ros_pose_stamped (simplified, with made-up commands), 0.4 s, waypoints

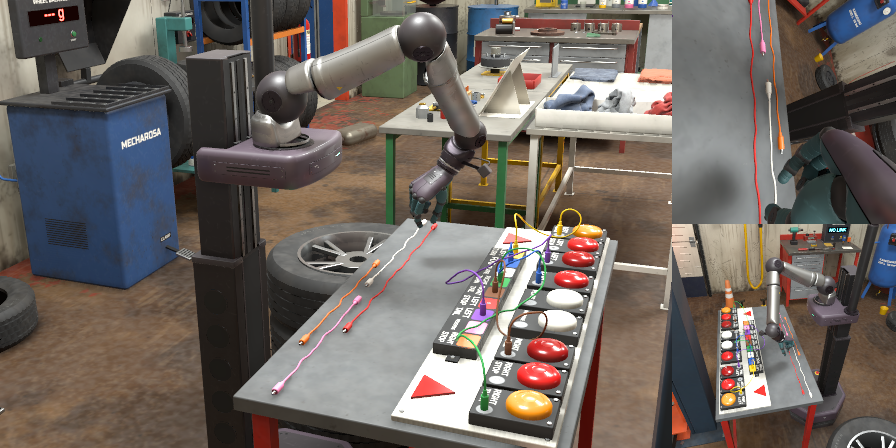R 344 202 107, -15 25 -96, -63 -77 -10, 12, tips 15 28 125, 15 66 125, 7 44 74, -10 40 66, -21 39 60. Base. Camera 877 -1640 764, -37 87 -33, 92 38 -2
pose: {position: {x: 0.3440, y: 0.2017, z: 0.1067}, orientation: {x: -0.933, y: 0.328, z: 0.113, w: 0.096}}
gripper: {position: 0.0124}
thumb: {thumb_x: 0.0150, thumb_y: 0.0276, thumb_z: 0.1245}
index: {index_x: 0.0151, index_y: 0.0662, index_z: 0.1253}
middle: {middle_x: 0.0065, middle_y: 0.0438, middle_z: 0.0742}
ring: {ring_x: -0.0098, ring_y: 0.0404, ring_z: 0.0655}
little: {little_x: -0.0214, little_y: 0.0391, little_z: 0.0597}
base: {forward: 0.0000, left: 0.0000, turn_left: 0.000}

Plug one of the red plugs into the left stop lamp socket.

pose: {position: {x: 0.3125, y: 0.3625, z: 0.0774}, orientation: {x: -0.832, y: 0.479, z: 0.198, w: 0.198}}
gripper: {position: 0.0119}
thumb: {thumb_x: 0.0156, thumb_y: 0.0279, thumb_z: 0.1245}
index: {index_x: 0.0150, index_y: 0.0661, index_z: 0.1251}
middle: {middle_x: 0.0065, middle_y: 0.0439, middle_z: 0.0744}
ring: {ring_x: -0.0099, ring_y: 0.0404, ring_z: 0.0651}
little: {little_x: -0.0214, little_y: 0.0393, little_z: 0.0599}
base: {forward: -0.0002, left: 0.0001, turn_left: 0.000}
